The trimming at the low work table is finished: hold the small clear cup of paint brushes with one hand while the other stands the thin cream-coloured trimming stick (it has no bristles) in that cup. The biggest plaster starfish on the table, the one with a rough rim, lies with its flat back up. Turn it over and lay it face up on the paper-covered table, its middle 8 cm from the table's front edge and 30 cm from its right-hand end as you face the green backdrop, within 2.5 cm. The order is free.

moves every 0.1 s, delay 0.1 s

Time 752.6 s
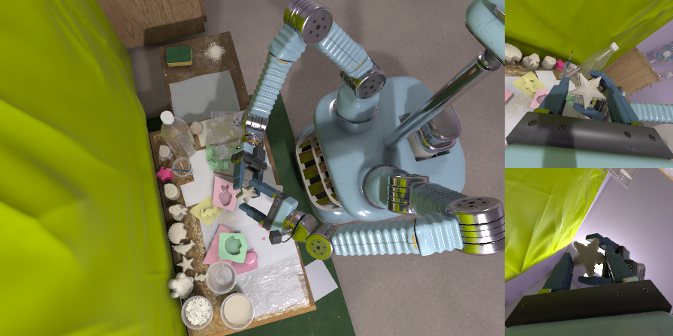C575 R499723290490476403570567476057e539683395 L499722290420522556536443574066e614668262

L499499500500500500494
hold
L500499501
hold
L500499501500500500494
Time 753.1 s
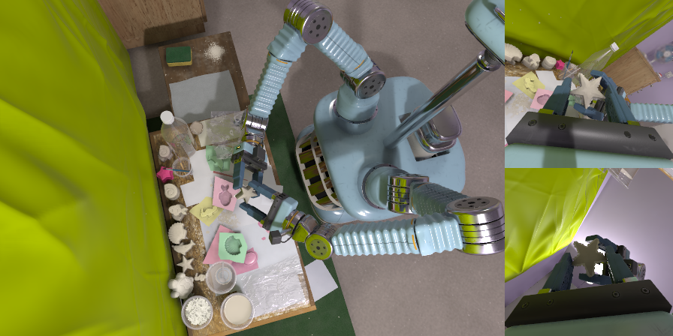C575 R499723290490476403570567476057e539683395 L499722290420522555536444574059e614668262

hold
hold
R499500500500500500519
hold
hold
R500499500
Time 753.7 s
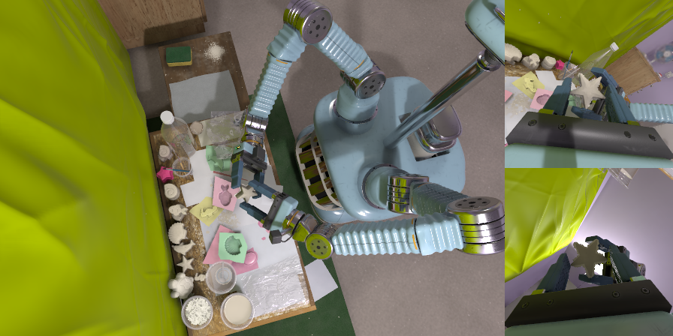C575 R499723290490476403570567476075e539683395 L499722290420522556536444574058e614668262

R500499501
R500500503
R501502509
R502504518
R502504525 L499500500499500499500
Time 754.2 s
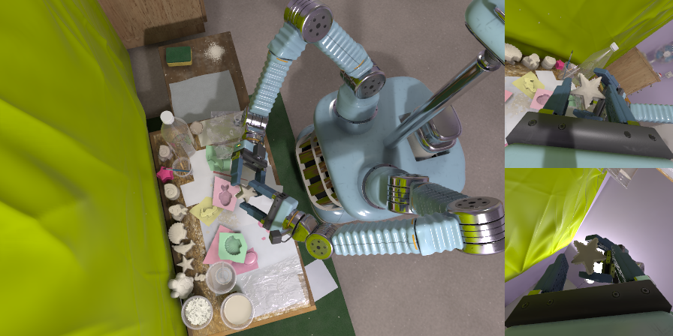C575 R499724293490476403570567476076e540683396 L499722290420522556536444574058e614668262

R502503531 L500501500497500498500
R501500534 L500503500494499496500
R501495533 L501508500489498492500
R501490531500500501500 L502515502485498490500
R501488530 L504526506484498489500
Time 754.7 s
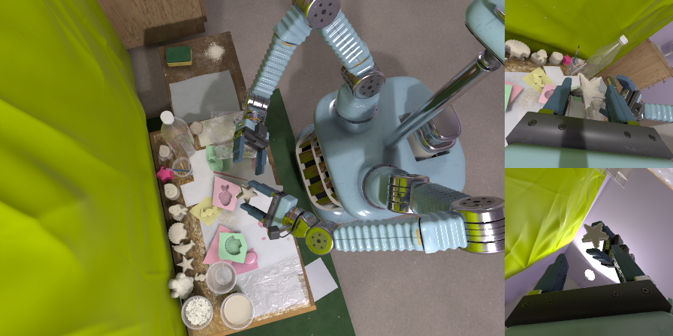C575 R501723309490476403570567476076e544680404 L499725290421535551530450581058e616668263

R500487530 L506536508483497489500
R500488526 L507543510483497489500
R500490521 L508547511484497489500
R499493514 L508546511485498489500
R500496508 L507543510486498490500
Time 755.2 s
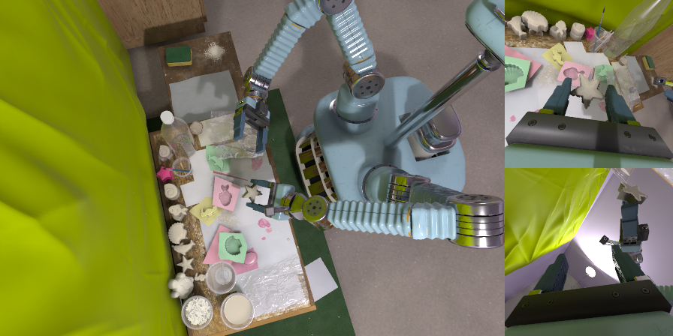C575 R501718323489476403570567476076e554676412 L503746295429563532518472594058e613668265

L506538509487498491500
R499499501 L506534508488498491500
R499499500 L506531506488498492500
L505528505488498492500
L504523504489498493500
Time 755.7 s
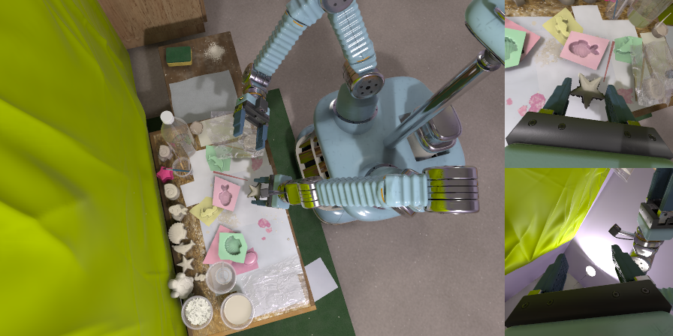C575 R501717324490476403570567476076e555676413 L506764299439578514513492599058e602665280

L502517502
L501513500
L500511500500500499500
L500510501
L500507501
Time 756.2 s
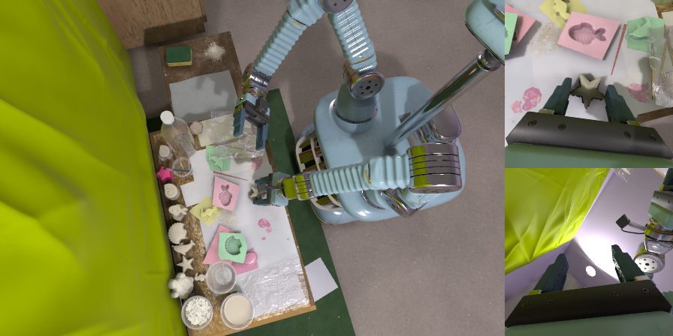C575 R501717324490476403570567476076e555676413 L507773299443582507511499599058e595666291

L500504500
hold
hold
hold
hold
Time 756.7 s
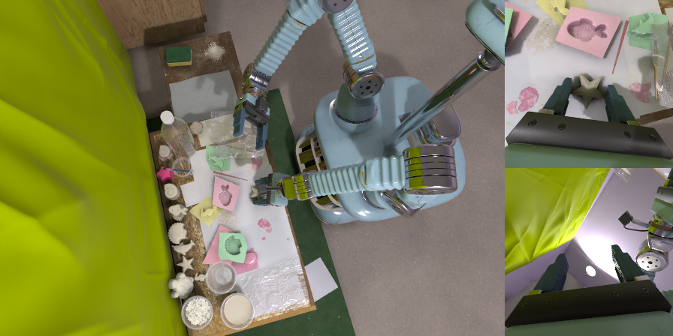C575 R501717324490476403570567476076e555676413 L507774300443582507511499599058e593667290

hold
hold
L500501499
L500503499
L500500500
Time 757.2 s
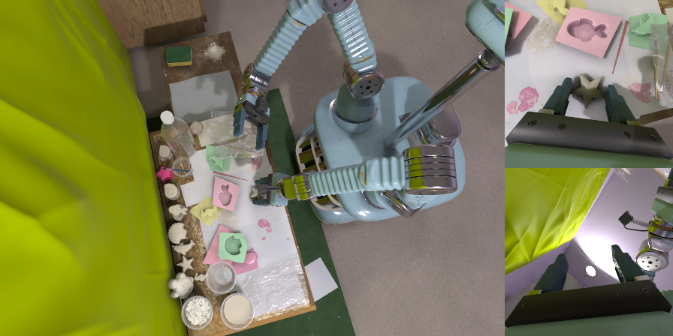C575 R501717324490476403570567476076e555676413 L507774299443582507511499599058e593667290

hold
hold
hold
hold
hold
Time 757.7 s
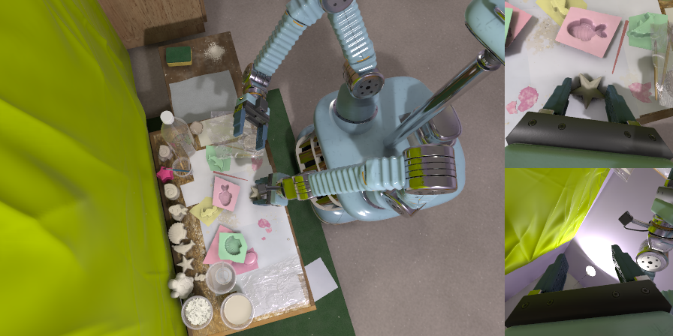C575 R501717324490476403570567476076e555676413 L507774300443582507511499599058e593667290

L500500499500500500514
hold
hold
hold
hold
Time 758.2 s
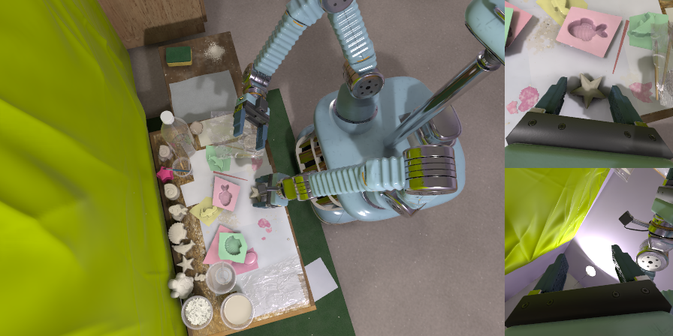C575 R501717324490476403570567476076e555676413 L507774299443582507511499599072e593667290

hold
L500493500
L501485500
L503475500
L506467499e530493519
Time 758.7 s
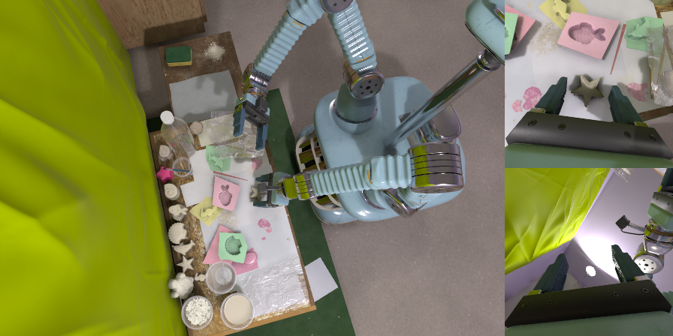C575 R501717324490476403570567476076e555676413 L508770299443582507511499599072e596666291

L510461499
L513459499
L516459498e540497519
L517461497e538500524
L514469498
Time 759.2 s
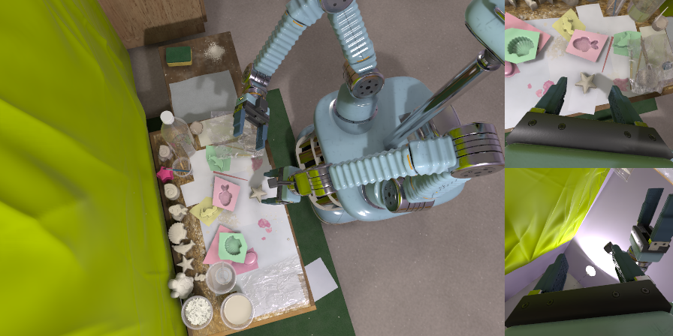C575 R501717324490476403570567476076e555676413 L514750299443582507511499599072e615663299

L509480499
L504491499e507502511
hold
hold
hold
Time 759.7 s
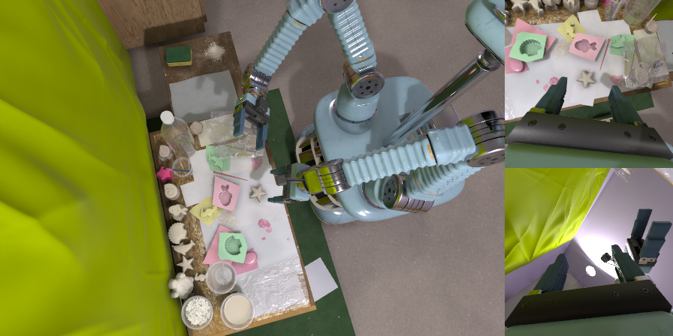C575 R501717324490476403570567476076e555676413 L518743298443582507511499599072e624664306

hold
hold
hold
hold
hold
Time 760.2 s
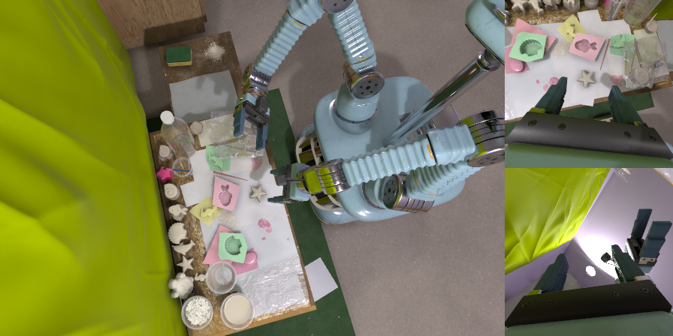C575 R501717324490476403570567476076e555676413 L518743298443582507511499599072e624664306

hold
hold
hold
hold
hold
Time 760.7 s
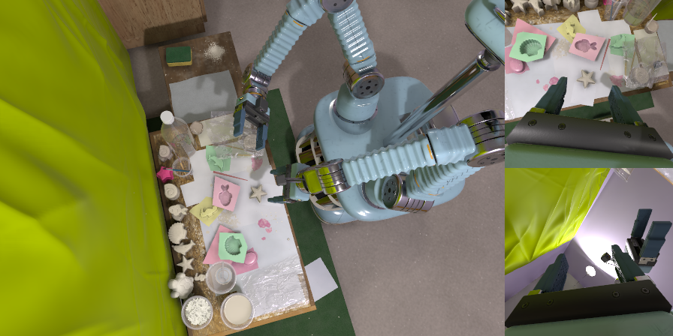C575 R501717324490476403570567476076e555676413 L518743298443582507511499599072e624664306

done
